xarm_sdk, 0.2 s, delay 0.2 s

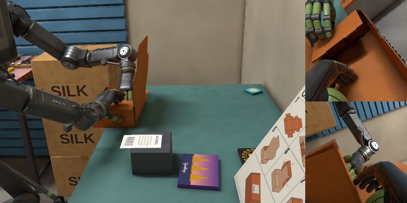R 519 -25 850, 46 63 -63, -23 77 59, 60, tips 15 9 124, 21 84 126, 4 84 125, -13 85 122, -27 87 109. L 515 137 796, 1 -1 -100, -5 100 -1, 84, tips 16 4 124, 21 -94 126, 4 -95 125, -12 -96 122, -27 -96 107. Base. Camera 759 -1042 1297, -10 92 -38, 99 9 -5
right.set_servo_cartesian([519.4, -25.1, 849.7, 136.5, 30.2, 171.5])
right.set_gripper_position(529)
right.move_thumb(14.7, 9.3, 124.2)
right.move_index(21.0, 84.0, 126.0)
right.move_middle(3.8, 84.3, 125.4)
right.move_ring(-12.7, 84.5, 121.7)
right.move_little(-27.5, 86.8, 109.2)
left.set_servo_cartesian([514.7, 137.3, 796.2, -179.2, 0.4, -177.2])
left.set_gripper_position(743)
left.move_thumb(16.3, 4.4, 124.4)
left.move_index(20.8, -93.8, 125.8)
left.move_middle(3.8, -95.3, 124.6)
left.move_ring(-12.3, -96.3, 121.8)
left.move_little(-27.2, -95.5, 106.8)
base.move(0.0, 0.0, 0.0)

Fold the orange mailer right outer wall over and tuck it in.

right.set_servo_cartesian([521.3, -24.6, 848.2, 136.7, 30.2, 171.5])
right.set_gripper_position(516)
right.move_thumb(14.8, 9.5, 124.1)
right.move_index(21.0, 81.8, 125.1)
right.move_middle(3.8, 84.0, 125.3)
right.move_ring(-12.7, 84.7, 121.7)
right.move_little(-27.4, 86.5, 109.2)
left.set_servo_cartesian([513.3, 139.4, 801.8, -178.6, -0.1, -177.2])
left.set_gripper_position(799)
left.move_thumb(15.4, 7.2, 124.4)
left.move_index(20.9, -100.9, 125.8)
left.move_middle(3.9, -101.5, 125.6)
left.move_ring(-12.3, -103.3, 121.8)
left.move_little(-28.2, -101.5, 103.7)
base.move(-0.1, -0.1, 0.0)
